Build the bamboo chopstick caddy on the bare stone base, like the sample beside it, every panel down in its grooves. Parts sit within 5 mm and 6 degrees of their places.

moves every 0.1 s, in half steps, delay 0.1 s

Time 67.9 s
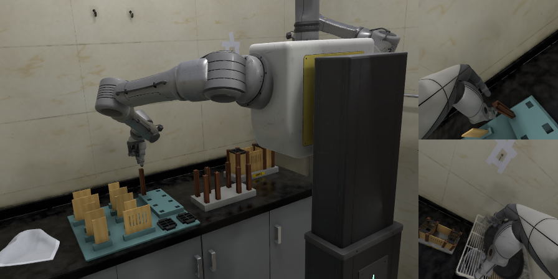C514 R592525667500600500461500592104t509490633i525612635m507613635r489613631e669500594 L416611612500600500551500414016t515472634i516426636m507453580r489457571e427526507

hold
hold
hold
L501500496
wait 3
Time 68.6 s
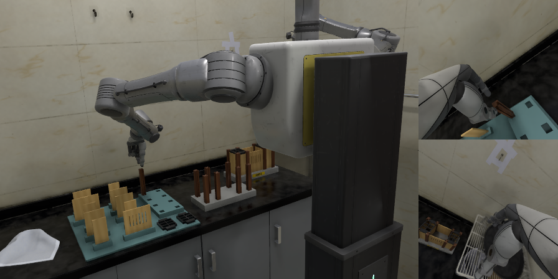C514 R592525667500600500461500592104t509490633i525612635m507613635r489613631e669500594 L416611612500600501551500414016t515472634i516426636m507453580r489457571e427526507

L501514496
L501532496499498502500t501497500i500504500
L499548496t501494500i500507500
L501548498500500500500i500507500
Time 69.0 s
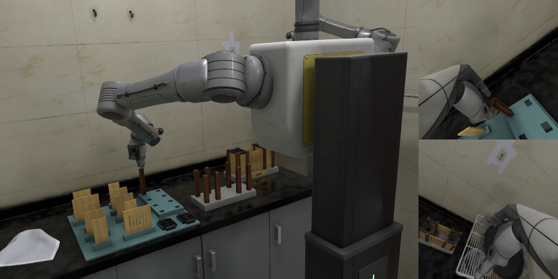C514 R592525667500600500461500592104t509490633i525612635m507613635r489613631e669500594 L416616612500600500551500414014t515470634i516428636m507453580r489457571e428529507

L499532496t501495500i501507500
L501510498t501495500i501507500
Lt500500499i500504499
Lt501494498i501507497m500500499r500500499
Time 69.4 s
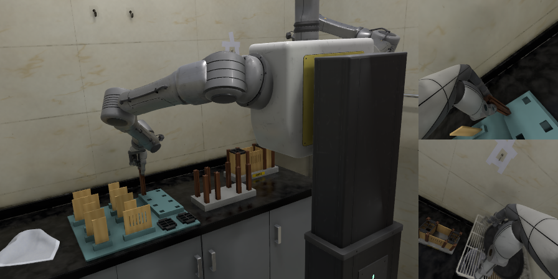C514 R592525667500600500461500592104t509490633i525612635m507613635r489613631e669500594 L416622612500600500551500414006t516466635i517435637m507453580r489457571e430534508

Lt501488496i502512495m500500496r500500497
Lt501484495i502514495
L499494496t501484496m500500497r500500497
L499476496t501485496m500500497r500500497e498480506
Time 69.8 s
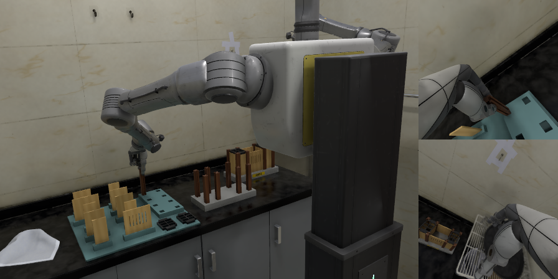C514 R592525667500600500461500592104t509490633i525612635m507613635r489613631e669500594 L416622612500600500551500414004t516465634i517437635m507452576r489457568e429534508

L503454497t501486496m500500497r500500497
L522444499500504500500t501486495m500500497r500500497
L545446503500510500500t501486495m500500497r500499497
L578450508500520500500t501486496m500500497r500499497
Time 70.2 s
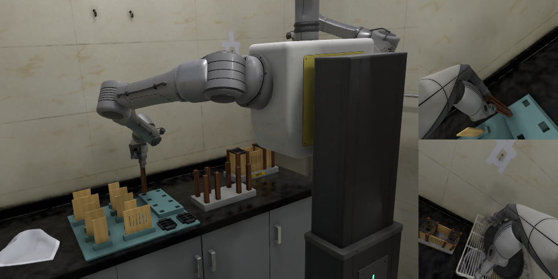C514 R592525667500600500461500592104t509490633i525612635m507613635r489613631e669500594 L419613612500600500550500413004t516465634i517436635m507452573r489457565e428528507

L602454512500528500500t501486496m500500497r500499497e505468515
L614456512500534500500t501486496m500500497r500499498e510466525
L618456514498538499500t501486496m500499497
L618456514499542497500t501486496r500498499
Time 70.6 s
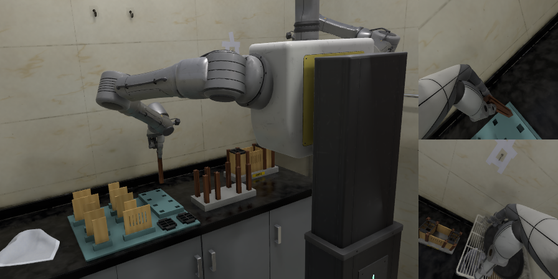C514 R593525667500600500461500592104t509490633i525612635m507613635r489613631e669500594 L444603616499600500527501404005t516465634i517436635m507452569r489455561e428520511

L618456514501544498500t501486496
L619456512501546498500t501486496e526462541
L618456514501546498500t501486496e533454545
L618456514501548498500t501486496
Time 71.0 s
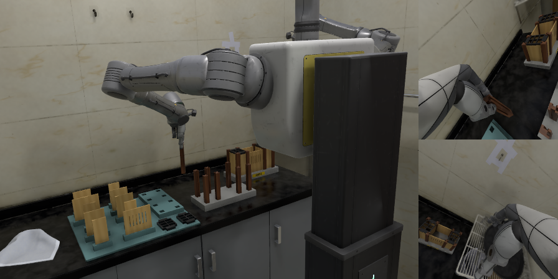C514 R592525667500600500461500592104t509490633i525612635m507613635r489613631e669500594 L466595619499600501498501400005t516465634i517436635m507451568r489453560e431514515

L616456513500548500500t501486496
L616456513500548500500t501486496
L619458512499548497500t501486496
L621466512499548497500t501486496e571456559
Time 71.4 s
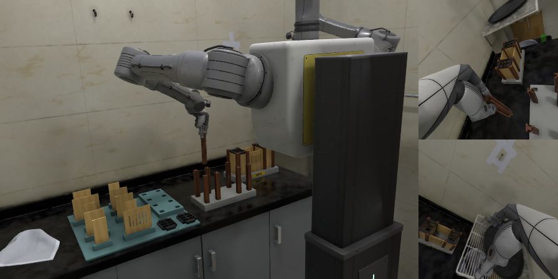C514 R592525667500600500461500592104t509490633i525612635m507613635r489613631e669499594 L495585624500600501459501409005t516465634i517436635m507451568r489453560e443501528

L618476514501544498500t501486496e573474557
L611490511501540498500t501486496e570500554
L599506509500536500500t501486496
L575532505500530500500t501486496
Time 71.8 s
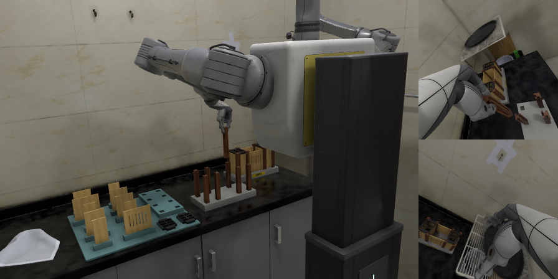C514 R593525667500600500461500592104t509490633i525612635m507613635r489613631e669500594 L518583627501600500433501425005t516465634i517436635m507451568r489453560e457499539

L550556503501526498500t501486496
L527584501501528498500t501486496
L513602498503530499500t501486496e533610516
L508600496502526501500t501486496
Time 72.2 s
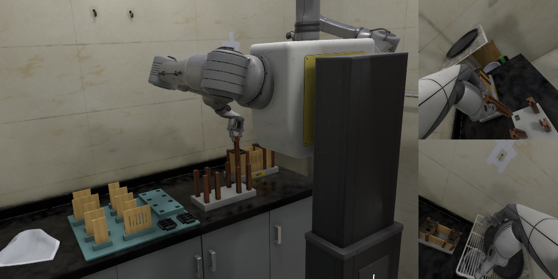C514 R592525667500600500461500592104t509490633i525612635m507613635r489613631e669500594 L526597628501600500421501439005t516465634i517436635m507451568r489453560e462512543

L506584496502520501500t501486496
L503558497t501486496
L499534496t501486496
L499512496t501486496
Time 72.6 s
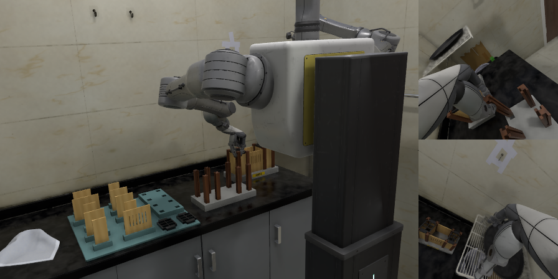C514 R593525667500600500461500592104t509490633i525612635m507613635r489613631e669500594 L527613628502600500414501448005t516465634i517436635m507451568r489453560e468529544

Lt501486496
Lt501486496
Lt501486496
Lt501486496
Lt501486496
Lt501486495
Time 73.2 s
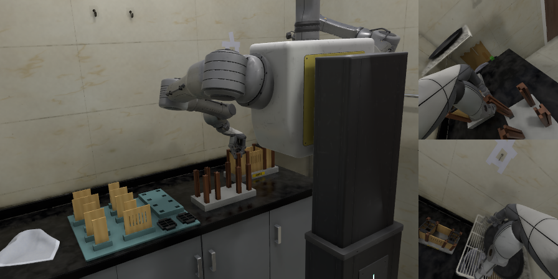C514 R593525667500600500461500592104t509490633i525612635m507613635r489613631e669500594 L527614628501600500414501448005t516465634i517436635m507451568r489453560e468531544

L497496497t501486495
Lt501486496
Lt501486496
Lt501486496
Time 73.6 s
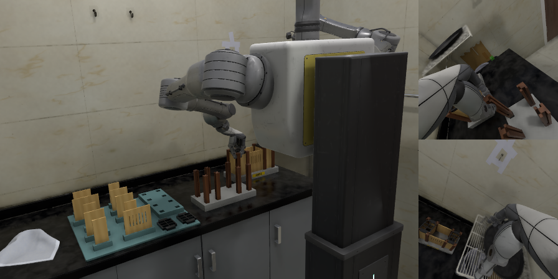C514 R592525667500600500461500592104t509490633i525612635m507613635r489613631e669500594 L526614628501600500414501448005t516465634i517436635m507451568r489453560e468531544

Lt501486496
L501500496t501486496
L499504497500498500500t501486496
L499508497t501486496
L499510496t501486496
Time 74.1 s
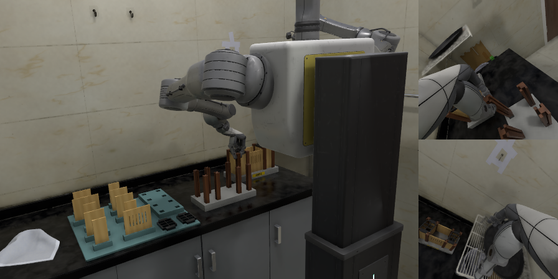C514 R592525667500600500461500592104t509490633i525612635m507613635r489613631e669500594 L527615629501600500415501448005t516465634i517436635m507451568r489453560e468531544

L501514496t501486496
L499520496t501486496
L499522496t501486496
L499522496t501486496e518516504
